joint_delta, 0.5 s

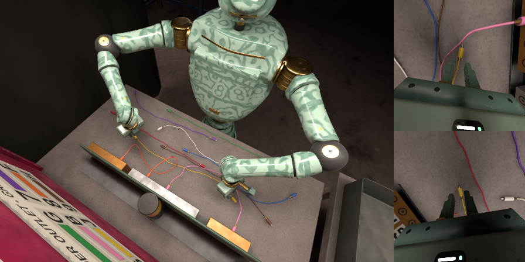R joints 96 46 -118 102 -128 92 -44, 440 -304 56, -6 -25 -97, -96 27 0, 24. L joints 92 40 -117 104 -137 88 -67, 452 249 37, 9 24 -97, 92 -38 -1, 24. Torso joints 372. Base. Camera 692 181 842, -47 -23 -85, -50 86 4

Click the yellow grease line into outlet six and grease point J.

R454484501469488464523500 L472500496474490471503500 B500500500
